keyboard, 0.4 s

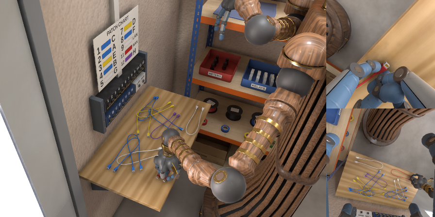R 384 662 1341, 13 97 -21, -71 -5 -70, 195, tips 0 -110 179, 109 0 179, 0 109 179, -109 0 179. L 79 1232 886, -1 100 -1, -42 -1 -91, 0, tips 0 -19 149, 13 0 181, 0 24 111, -15 0 182. Base. Camera 1254, 3 66 75, 100 -5 0

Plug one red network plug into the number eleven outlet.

L> a1 r14
